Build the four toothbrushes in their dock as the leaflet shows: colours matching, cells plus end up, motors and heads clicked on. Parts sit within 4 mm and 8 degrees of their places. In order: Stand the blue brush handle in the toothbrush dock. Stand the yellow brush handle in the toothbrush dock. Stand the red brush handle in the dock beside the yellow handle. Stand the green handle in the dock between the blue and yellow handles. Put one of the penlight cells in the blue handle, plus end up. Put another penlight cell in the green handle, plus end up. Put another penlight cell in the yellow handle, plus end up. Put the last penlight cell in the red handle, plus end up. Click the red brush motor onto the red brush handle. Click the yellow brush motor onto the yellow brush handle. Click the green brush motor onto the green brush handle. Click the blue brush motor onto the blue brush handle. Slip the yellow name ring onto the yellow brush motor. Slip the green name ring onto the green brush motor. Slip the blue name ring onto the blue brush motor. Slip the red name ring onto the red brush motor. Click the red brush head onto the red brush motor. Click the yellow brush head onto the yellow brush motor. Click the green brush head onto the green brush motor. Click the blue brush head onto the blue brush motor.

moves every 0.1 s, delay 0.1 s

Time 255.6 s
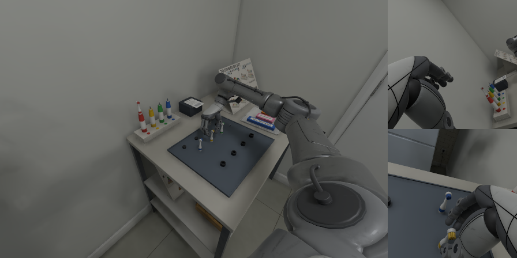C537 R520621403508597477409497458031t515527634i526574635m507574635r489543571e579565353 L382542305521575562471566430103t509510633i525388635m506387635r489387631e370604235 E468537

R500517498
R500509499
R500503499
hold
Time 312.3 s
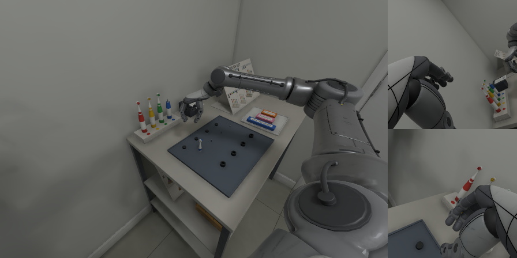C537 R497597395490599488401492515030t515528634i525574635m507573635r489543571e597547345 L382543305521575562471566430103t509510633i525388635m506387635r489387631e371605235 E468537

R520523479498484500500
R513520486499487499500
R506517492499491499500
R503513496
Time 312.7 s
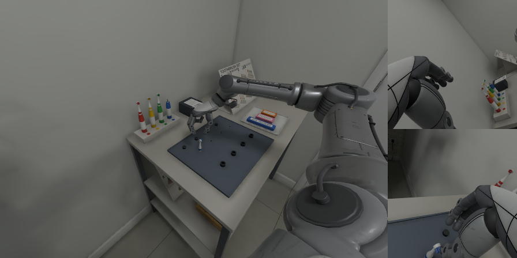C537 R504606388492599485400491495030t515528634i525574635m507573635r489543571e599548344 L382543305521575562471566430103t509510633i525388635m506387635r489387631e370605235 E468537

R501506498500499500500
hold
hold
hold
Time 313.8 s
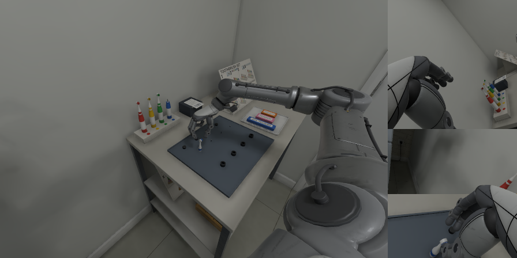C537 R504609387493598484401492492030t515528634i525574635m507573635r489543571e598550344 L382543305521575562471566430103t509510633i525388635m506387635r489387631e371605235 E468537

R500505498
R500512498
R500522499
R500530499
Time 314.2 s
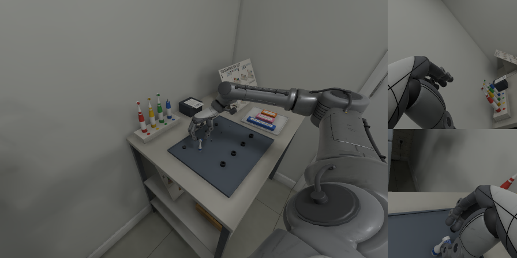C537 R504615387493598484401492492030t515528634i525574635m507573635r489543571e598553344 L382543305521575562471566430103t509510633i525388635m506387635r489387631e371605235 E468537

R501531498
R501526498
R500517499
R499510499
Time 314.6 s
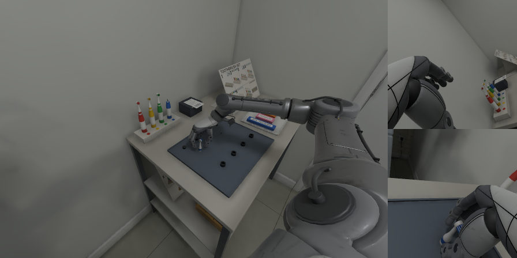C537 R505626387493598484401492492030t515528634i525574635m507573635r489543571e597558344 L382543305521575562471566430103t509510633i525388635m506387635r489387631e371605235 E468537

R500504499
hold
hold
hold
Rt500503500i500498500m500496500
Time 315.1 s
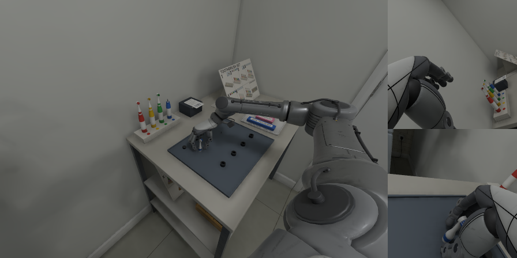C537 R505628387493598484401492492030t515528634i525574635m507573635r489543571e597559345 L382543305521575562471566430103t509510633i525388635m506387635r489387631e371605235 E468537

R500500499t501505500i500497500m500495500
Rm500495500
Rt501504500i500497500m500495500
Rt501503500i500497500m500495500
Rt501503500i500497500m500495500
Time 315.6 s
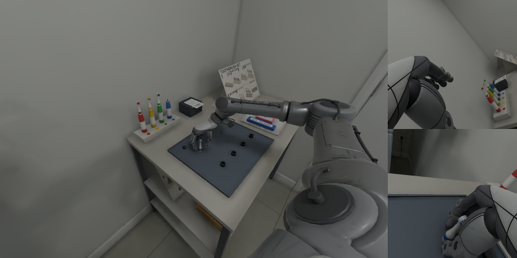C537 R505628387493598484401492492021t516533634i525571635m507568635r489543571e597560344 L382543305521575562471566430103t509510633i525388635m506387635r489387631e371605235 E468537

Rt501503501i500497501m500495500
Rt501504501i500497501m500495500
Rt501504500i500496500m500495500
Rt501506500i500494500m500497500
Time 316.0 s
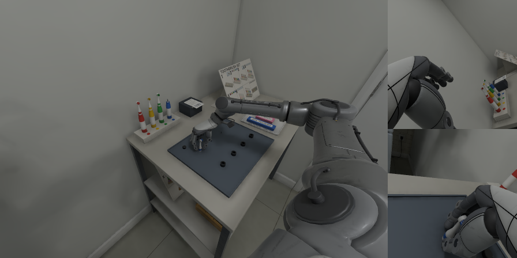C537 R505628387493598484401492492012t516536635i525567636m507561636r489543571e597560345 L382543305521575562471566430103t509510633i525388635m506387635r489387631e371605235 E468537

Rt500501499i500494499m500500499
R500498499499500500500i500494500
R499495499t501503499i500497500m500498499
R499490499500500500500t502515496i499496498m499493497r500500499
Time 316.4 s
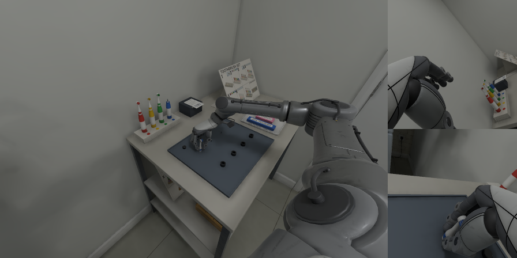C537 R505628387493598483401492492009t516537635i526562636m507561636r489543571e597560345 L382543305521575562471566430103t509510633i525388635m506387635r489387631e371605235 E468537

R500485498t503524493i498493497m499489496r500500497e500491501
R500482498t503524492i498491496m499489495
R498483500500503500500t502521492r500500497
R497485504500508500500t502520493i498489496r500500497
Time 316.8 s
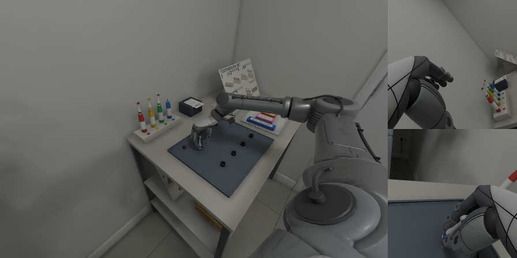C537 R504622387493598484401492492004t517541635i526562636m506560636r489544569e597556345 L382543305521575562471566430103t509510633i525388635m506387635r489387631e370605235 E468537

R494484509500513500500t502520493r500500497
R490482514500516500500t502519493r500500497
R486480519500518500500t502520492r500501497
R482479523500519500500t502523491i497489496m499487494r500501497
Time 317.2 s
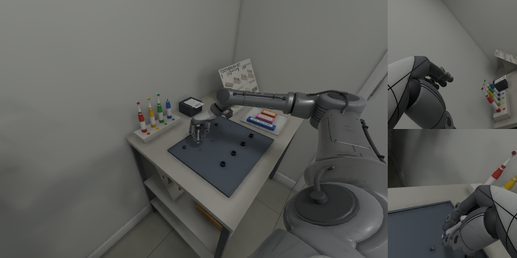C537 R501615392490598485401492512004t517541635i526561635m506560636r489544565e597552345 L382543305521575562471566430103t509510633i525388635m506387635r489387631e370605235 E468537

R480479526501519500500t502525489i497487495m499486493r500501497
R480479528501520500500t503528488i497486494m499485492
R479478529501520500500t502527488r500501498e481495512
R478478530501519500500t502527488i496484493e478495513
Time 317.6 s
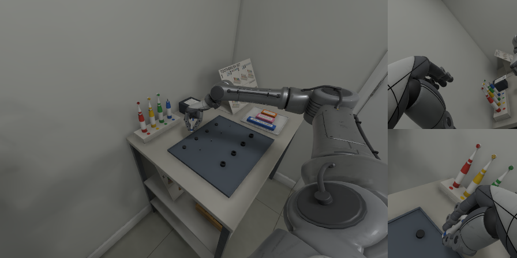C537 R493606404487598487408493540000t517544634i527563636m505553632r489545562e591549349 L382543305521575562471566430103t509510633i525388635m506387635r489387631e371605235 E468537

R476478531501519500500t501522490i494479491m501500501r500502499
R476479532501520500500t501515492i496488495m501499500
R476479532502520500500t501515493
R476480532502520500500t501515493m500498499
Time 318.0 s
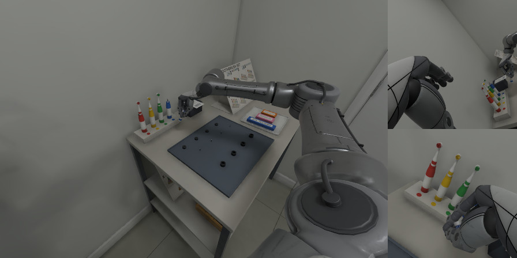C537 R484599416484598491421493561000t519554630i525561635m506548630r489547560e583549353 L382543305521575562471566430103t509510633i525388635m506387635r489387631e371605235 E468537

R476480532502520500500t501515493
R477482531501520500500t501515492i497485494m500497499
R477484530501519500500t501515492
R478485529501519500500t501515492
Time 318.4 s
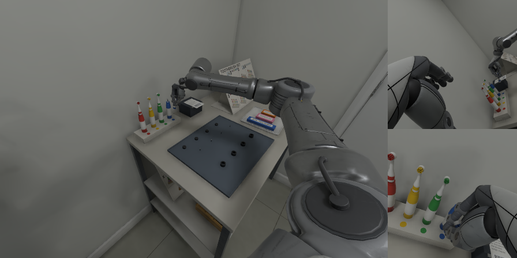C537 R474591431482598496442493581000t520555630i526561635m506548630r489547560e569549358 L382543305521575562471566430103t509510633i525388635m506387635r489387631e371605235 E468537

R479486528502520499500t501515492
R480488526502520499500t501515492
R482492523501520499500t501515492e454496504
R485496519501519499500t501515492
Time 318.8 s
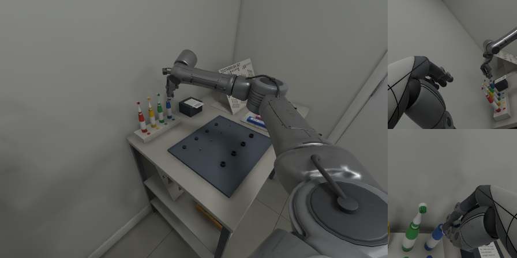C537 R464585445482598502470493595000t520555630i526561635m506548630r489547560e547548362 L382543305521575562471566430103t509510633i525388635m506387635r489387631e371605235 E468537

R489500513501516499500t501515493
R493505508501513500500t501515493i496484494
R498509504501508500500t501515493
R500510500t500512494i497485494m500498499
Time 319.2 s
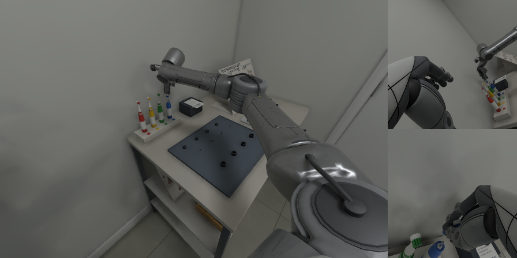C537 R460586451483598505491493599000t520555630i526561636m506548630r489547560e538549362 L382543305521575562471566430103t509510633i525388635m506387635r489387631e371605235 E468537

R501506499501501499500t500510495i497486495m500499500
Rt500508496i497487495m500500501
Rt500508496
Rt500509496
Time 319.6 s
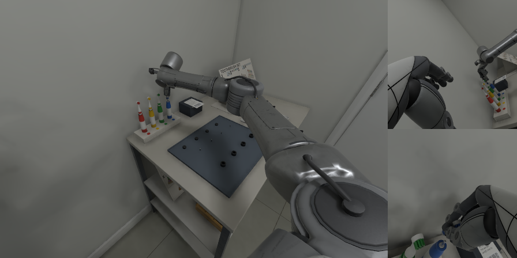C537 R460588451484599506493492599000t519554631i527561636m506547631r489547560e537550362 L382543305521575562471566430103t509510633i525388635m506387635r489387631e371605235 E468537

Rt500509496
Rt500509496
Rt500509496
R502499498t500509496
Rt500509496
Rt500509496
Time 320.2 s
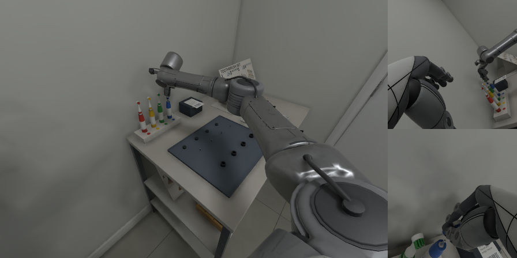C537 R460588451484599507492492599000t519554631i526560636m506547631r489547560e538550362 L382543305521575562471566430103t509510633i525388635m506387635r489387631e371605235 E468537

R501499499t500509496
Rt500509496
Rt500505498i498494498
Rt500501500i500499500
Rt500499500i500501500m500501500
hold
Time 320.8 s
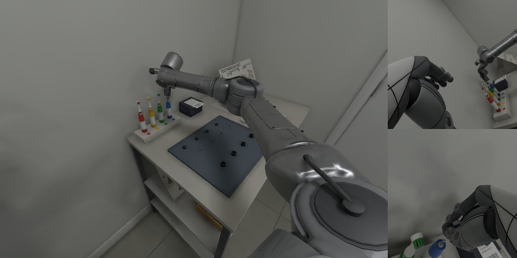C537 R460588451484599506492492599000t519553631i527562636m506547631r489547560e538550362 L382543305521575562471566430103t509510633i525388635m506387635r489387631e371605235 E468537

Rt500498500i499500499m500502500
Ri499501499m500503500
Rt499494501i500504500m501508502
Rt497486503i500506500m501519504r500498505
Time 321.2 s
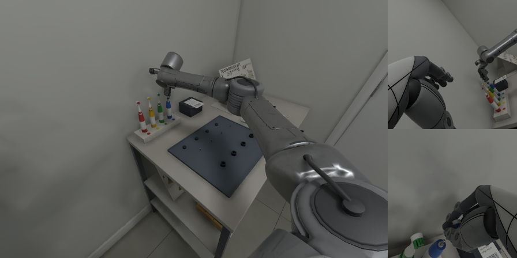C537 R460588451484599506492492599000t519553630i527563636m506548630r489547560e538550362 L382543305521575562471566430103t509510633i525388635m506387635r489387631e371605235 E468537

Rt496480504i500509500m501527505
Rt496478503i499511499m501531504r500499506
Ri499509498m500523501r500499506
Rt499493500i498507499m499514500r500499505
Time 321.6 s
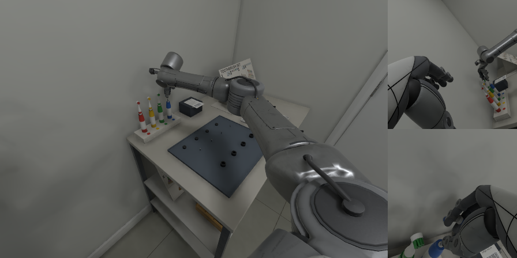C537 R460588451484599506492492599022t516535634i527573636m507574635r489545565e538550362 L382543305521575562471566430103t509510633i525388635m506387635r489387631e371605235 E468537

Rt499497500i498503499r500499504
Ri500498501m500493501
Ri501496501m501488501
Ri501496501m501488501
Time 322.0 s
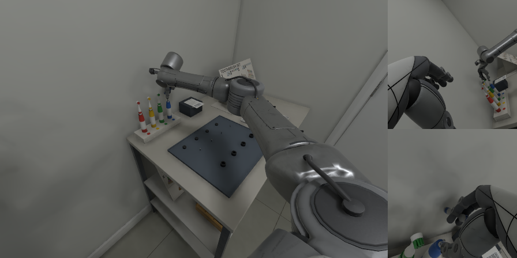C537 R460588451484599506492492599038t515529634i525579634m506586635r489544571e538550362 L382543305521575562471566430103t509510633i525388635m506387635r489387631e371605235 E468537

Rm500491499
Rm500494499
R501496499
R501490498
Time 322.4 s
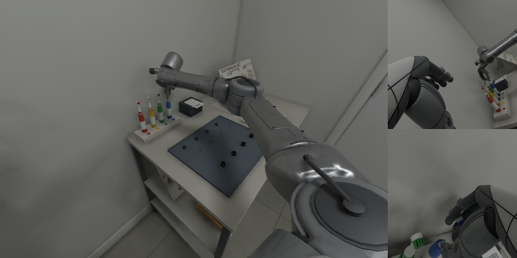C537 R460588451484599506492492599029t515528634i526575635m507572635r489544571e538550362 L382543305521575562471566430103t509510633i525388635m506387635r489387631e371605235 E468537

R501482498
R501473498i499500500
R501472499m500501500
R500478499
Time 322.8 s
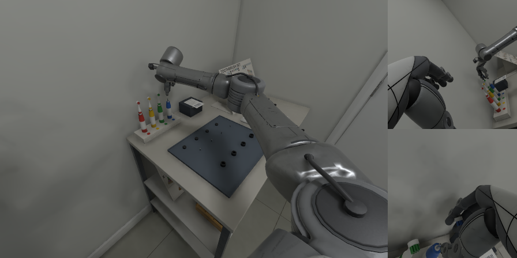C537 R460580451484599507492492599029t515528634i526575635m507571635r489544571e537545362 L382543305521575562471566430103t509510633i525388635m506387635r489387631e371605235 E468537

R500489499
R500495499m501501500
hold
Ri500501500m501501500
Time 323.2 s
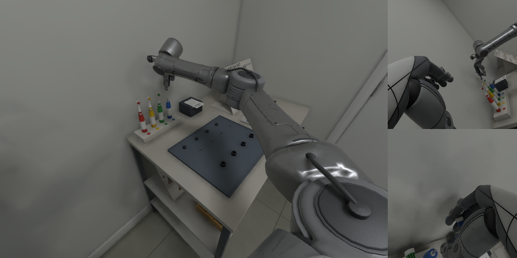C537 R460576451484599506493492599030t515528634i525575635m507573635r489544571e536544362 L382543305521575562471566430103t509510633i525388635m506387635r489387631e371605235 E468537

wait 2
R501499498
hold
R503500497499501500500
R506503493499502499500m499500500
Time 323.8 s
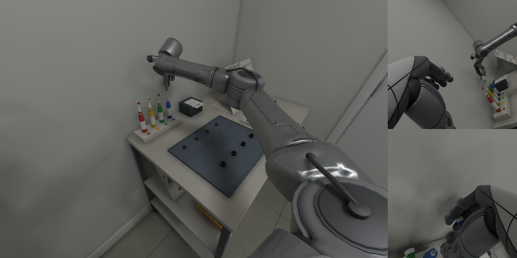C537 R460576451484599506493492599031t515528634i526576635m507574635r489544571e537544362 L382543305521575562471566430103t509510633i525388635m506387635r489387631e371605235 E468537

R511508485499503497500
R518514476498504495500e522503500
R526520468497505495500e528503500
R530523463496506495500m501500500
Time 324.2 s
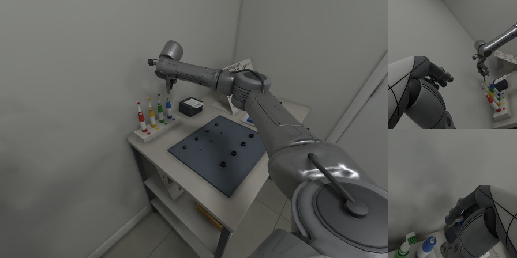C537 R465579445489599506497494600031t515528634i526576635m506574635r489544571e543545362 L382543305521575562471566430103t509510633i525388635m506387635r489387631e371605235 E468537

R529523464496506494500
R525520468496505494500
R519515475497504495500
R513510484497503496500
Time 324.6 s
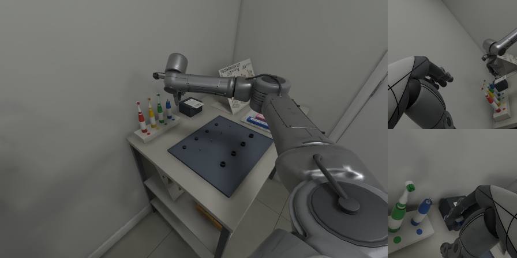C537 R478590429497600502505498600031t515528634i526576635m507574635r489544571e559548361 L382543305521575562471566430103t509510633i525388635m506387635r489387631e371605235 E468537

R506505491498502498500i500499500m500499500
R502501496498501499500
R501499498
hold
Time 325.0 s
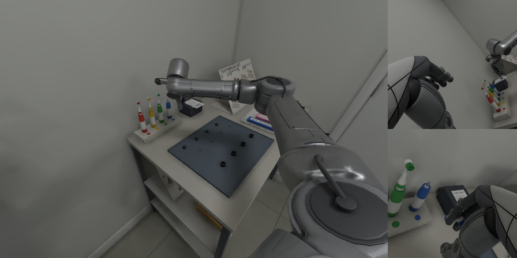C537 R480592426500600500508500600030t515528634i526575635m507574635r489544571e559548361 L382543305521575562471566430103t509510633i525388635m506387635r489387631e371605235 E468537

hold
Ri500501500
R501496498t499495500i500505500m500505500
R501491498t499492500i500510500m501509500
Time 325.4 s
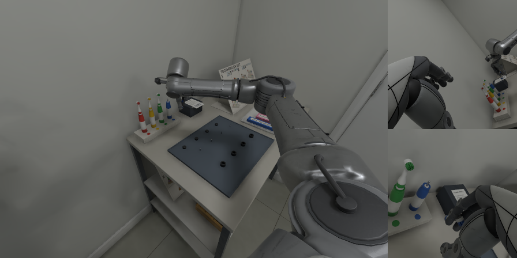C537 R480592426500600499508501600030t515528634i526575635m507573635r489544571e559548361 L382543305521575562471566430103t509510633i525388635m506387635r489387631e371605235 E468537

R500481493i499510500m501510500
R499471485i499508500m501507500e501484499
R498463476m500504500
R498460468
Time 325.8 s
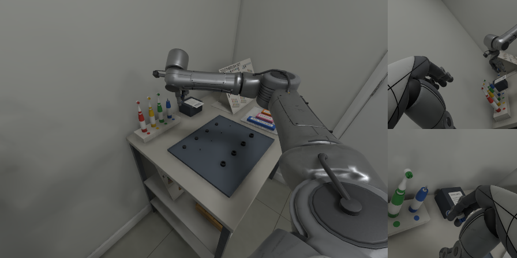C537 R480580421500600500508500600049t514521634i526587635m507585636r489544571e561540360 L382541305521575562471566430103t509510633i525388635m506387635r489387631e370604236 E468537

R497462466i499500500m500500499
R498469469i500499500m500498499
R499476476i500498500m500497500
R499484485i500497500
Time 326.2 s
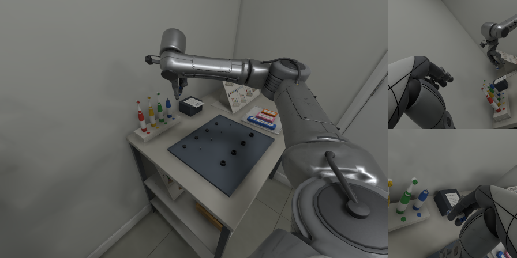C537 R479566408499600500508500600049t514520634i526586635m507584635r489544571e563534359 L382541305521575562471566430103t509510633i525388635m506387635r489387631e370604236 E468537

R499492491m500497500
Ri500498500
hold
R501498499i500499500m501499500
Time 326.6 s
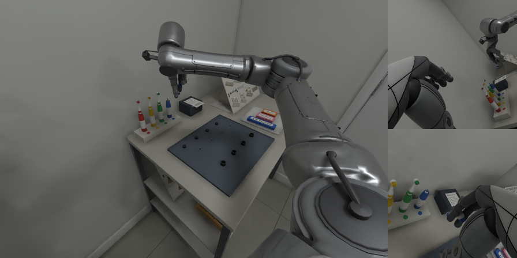C537 R478564406500600500508500600046t514520634i526583635m506582635r489544571e562533359 L382542305521575562471566430103t509510633i525388635m506387635r489387631e370604236 E468537

hold
hold
Ri499499500
R501499499
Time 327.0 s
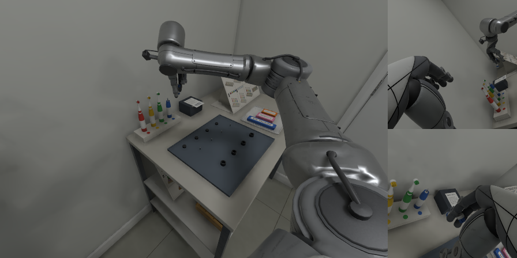C537 R479564406500600499508501600046t514520634i526583635m507581635r489544571e562533359 L382542305521575562471566430103t509510633i525388635m506387635r489387631e370604236 E468537

R508495498500501500500
R525487497500504500500
R545476494500507500500i500501500e533485488
R558470490500508500500e542479482
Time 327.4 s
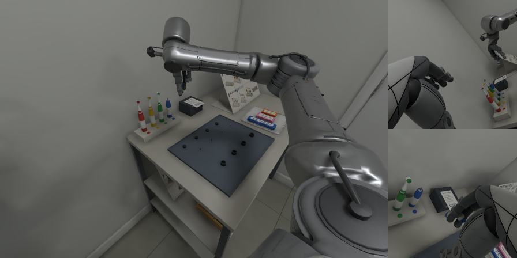C537 R489559405500600500513500599045t514520634i525582635m507581635r489544571e571530356 L382542305521575562471566430103t509510633i525388635m506387635r489387631e370604235 E468537

R557472488500508500500e539482481
R543479489500506500500m500499501e528489485
R523489493500504499500e513494492
hold
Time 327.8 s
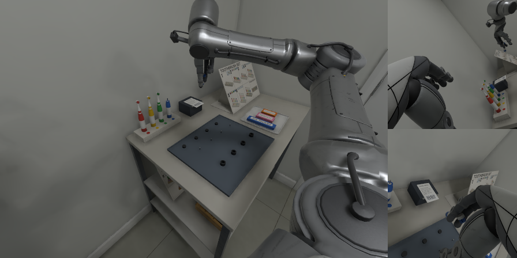C537 R506551402499600500522500598046t514520634i526583635m507581636r489544571e583524350 L382541305521575563471566430103t509510633i525388635m506387635r489387631e370604236 E468537

hold
hold
R501498498m500500499
Ri500501500
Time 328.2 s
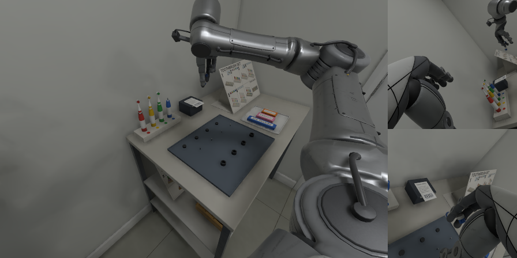C537 R507551402500600500522500597045t514520634i526582635m507581636r489544571e584524349 L382541305521575562471566430103t509510633i525388635m506387635r489387631e370603236 E468537

hold
R500498499
Ri499501500
hold
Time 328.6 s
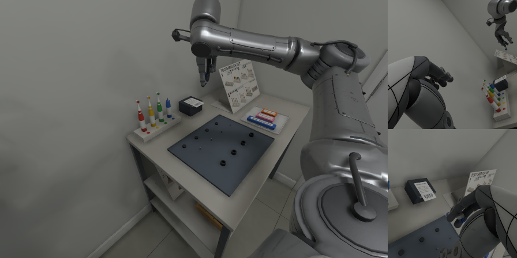C537 R507550402500600500522500597046t514520634i526583635m507581635r489544571e584524349 L382541305521575562471566430103t509510633i525388635m506387635r489387631e370603236 E468537

R500499498
hold
hold
R502503498499499500500
R503508498497497500500i500499500
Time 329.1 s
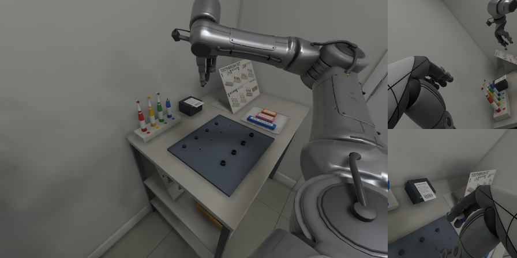C537 R506550401500600500522500597046t514520634i525584635m507581635r489544571e584524350 L382541305521575562471566430103t509510633i525388635m506387635r489387631e370603236 E468537

R505516497495495499500
R508523497493494498500
R509529496492492498500
R510533496491491498500
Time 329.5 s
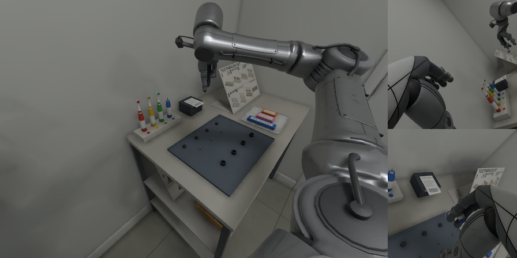C537 R509559400502600492515508599046t514520634i525583635m507581635r489544571e587526348 L382541305521575562471566430103t509510633i525388635m506387635r489387631e370603236 E468537

R510534496490491498500m501500500
R510533496490491498500
R510533495490491499500
R510534495490491499500
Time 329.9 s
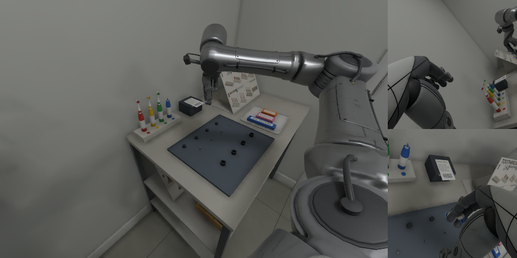C537 R513573398508597478502522597046t514520634i526583635m507581635r489544571e591531347 L382541305521575562471566430103t509510633i525388635m506387635r489387631e370603236 E468537

R510534495491491498500e502506500
R510534495491491498500e501508501
R509533496490491498500e500511502
R509533496490491498500i500501500
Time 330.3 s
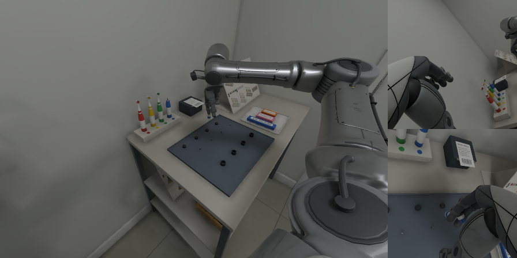C537 R517587397513593467491534593046t514520634i526583635m507581635r489544571e593533346 L382541305521575562471566430103t509510633i525388635m506387635r489387631e370604236 E468537

R508529496492492498500
R507525496493493499500
R505517496495495499500
R503510497m500501500
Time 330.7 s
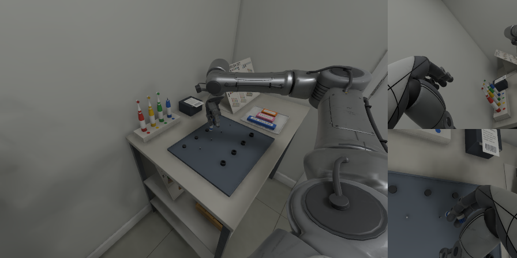C537 R521600395521588457481547586046t514520634i526583635m507581635r489544571e592537347 L382541305521575562471566430103t509510633i525388635m506387635r489387631e370603236 E468537

R501503498499499500500
hold
R500499499i499500500m500499500
hold
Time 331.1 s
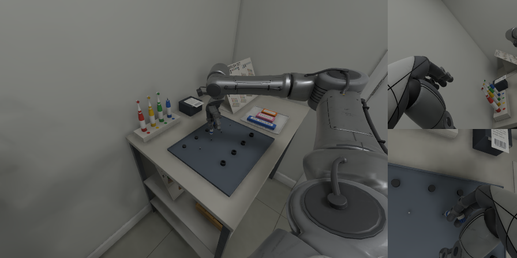C537 R522602394522586455479550584047t514520634i526583635m507582635r489544571e592538348 L382541305521575562471566430103t509510633i525388635m506387635r489387631e370603236 E468537

Ri499499500
Ri500499500m500499500
R500499499
hold
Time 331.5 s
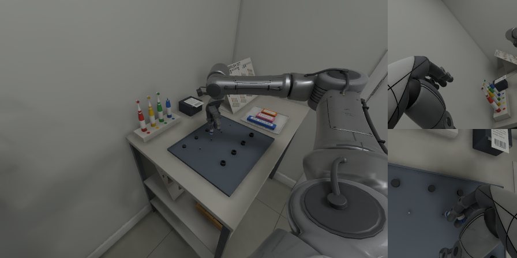C537 R522602394522586455479550584046t514520634i525583635m507581635r489544571e592539348 L382541305521575562471566430103t509510633i525388635m506387635r489387631e370603236 E468537

hold
R499502499501500497500
R499505499501499495500
R499507499
